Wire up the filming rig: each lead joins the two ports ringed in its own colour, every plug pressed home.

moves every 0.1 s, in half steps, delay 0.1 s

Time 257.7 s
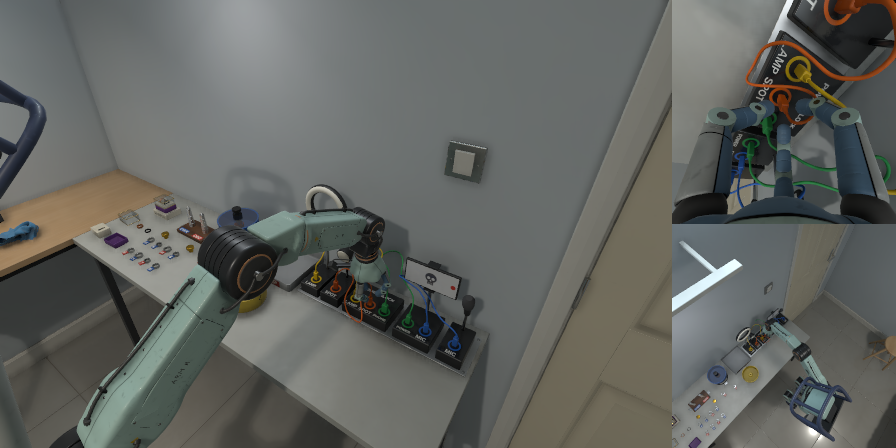C533 R518679440510598514556483581029t500479646i520512647m481511647e454594370

R476422463
R466420450
R459422439i499499500
R457426435
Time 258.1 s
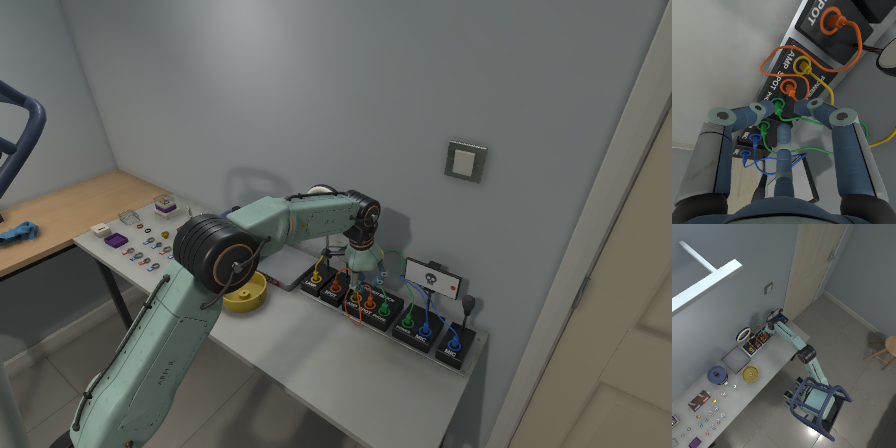C533 R513663433510598515556482581027t500479646i519511647m482511647e447583362

R457428437
R457432439
R460438443
R471454456
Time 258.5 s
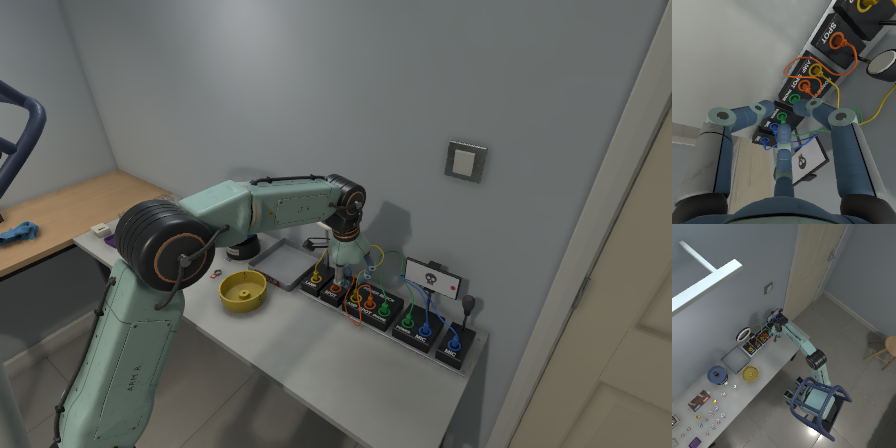C533 R502645418511598515555482581026t500479646i518510647m482511647e433568347

R481468470
R492484485
R496494496
hold
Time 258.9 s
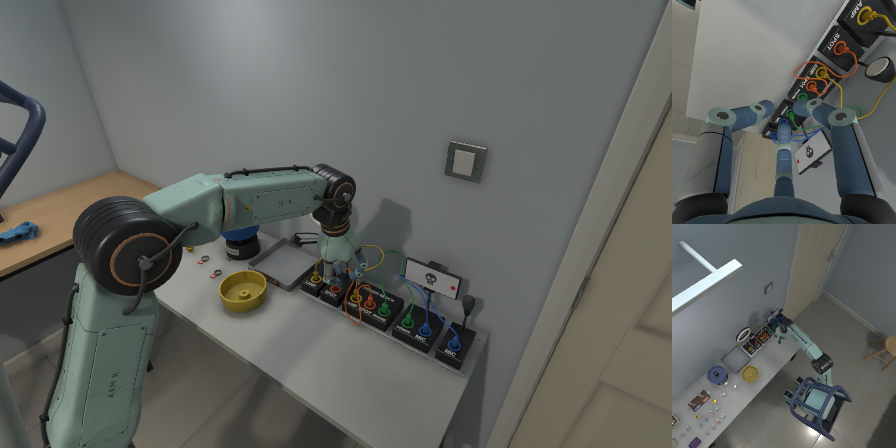C533 R498639412510598515556482581026t500479646i518510647m482511647e430566343

hold
hold
hold
hold
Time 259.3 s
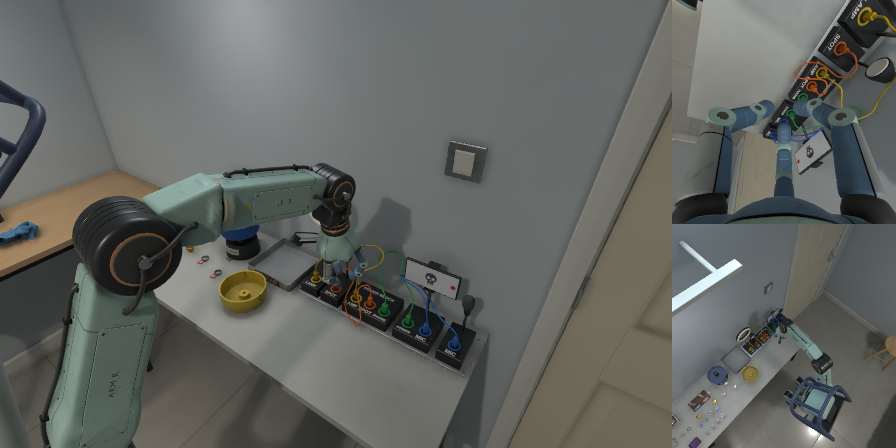C533 R498639412510598514556482581026t500479646i518510647m482511647e430566343

hold
hold
hold
hold
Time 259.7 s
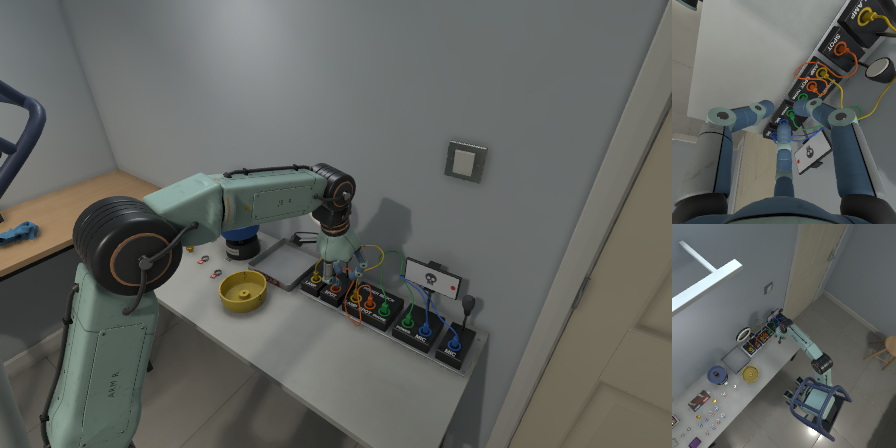C533 R498639412510598514556482581026t500479646i518510647m482511647e430566343

done
